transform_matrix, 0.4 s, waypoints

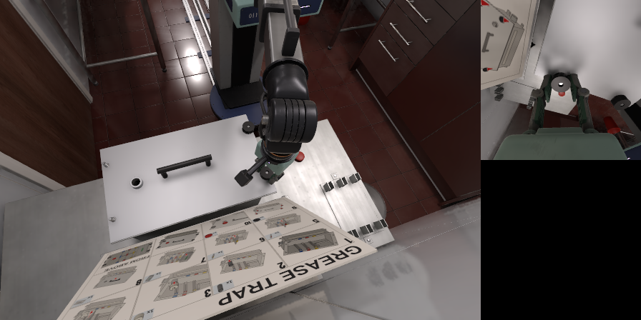R 750 -252 208, 0 0 -100, -90 -43 1, 32. Camera 931 -418 767, -38 19 -91, 32 95 6
matrix: 0.429 -0.903 -0.004 0.750 -0.903 -0.429 -0.004 -0.252 0.002 0.006 -1.000 0.208; gripper: 0.032

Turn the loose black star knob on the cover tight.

matrix: -0.492 -0.870 -0.001 0.751 -0.870 0.492 -0.008 -0.253 0.008 -0.003 -1.000 0.208; gripper: 0.000
